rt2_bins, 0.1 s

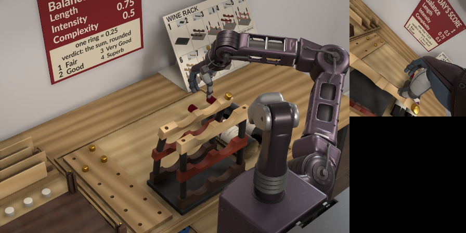R 511 -236 309, -9 0 -100, 100 0 -9, 42, tips 12 12 104, 21 67 106, 5 67 105, -8 34 55, -18 33 50. Base. Camera -443 645 1209, 62 -50 -61, -64 -77 -1

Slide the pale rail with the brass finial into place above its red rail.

0 125 135 126 129 132 127 123 128 128 128 128 128 128 128 128 128 128 128 128 128 128 128 128 128 128
